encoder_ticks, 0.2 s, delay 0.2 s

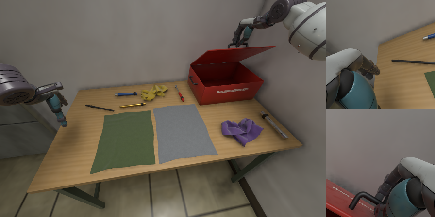R joints 104 66 -63 75 71 -53 11, 892 -612 1169, 28 -2 -96, 96 -5 28, 6, tips 21 48 152, 30 74 154, 6 74 155. L joints 114 70 -92 122 52 -76 76, 677 341 1009, 0 0 -100, -95 -32 0, 119, tips 22 14 152, 30 -130 154, 6 -130 154. Torso joints 460. Base. Head -12 45. Camera 205 -16 1421, 69 -15 -71, -21 -98 0
3234,2799,1336,2897,2859,1449,2174,6,21,48,152,30,74,154,6,74,155,3341,2847,996,3438,2637,1186,2912,119,22,14,152,30,-130,154,6,-130,154,460,0,0,2048,1910,2560

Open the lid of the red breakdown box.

3294,2717,1330,2769,2866,1389,2112,0,23,72,142,29,56,147,7,64,150,3340,2846,995,3436,2637,1186,2912,119,22,14,152,30,-130,154,6,-130,154,460,0,0,2048,1910,2560
